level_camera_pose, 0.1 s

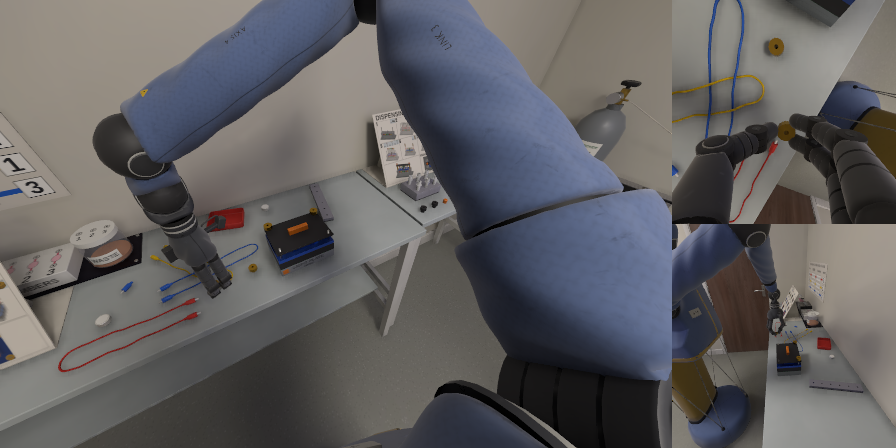R -302 504 356, 0 100 0, 78 0 -62, 13, tips 0 -19 176, 15 16 178, -15 17 178. Base. Camera 591, 0 66 75, 100 0 0
R424626339500600500578500438013t500500500i500500500m500500500 B500500500

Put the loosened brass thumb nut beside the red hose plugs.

R425635339500600500560500420000t500509497i500493497m500492497
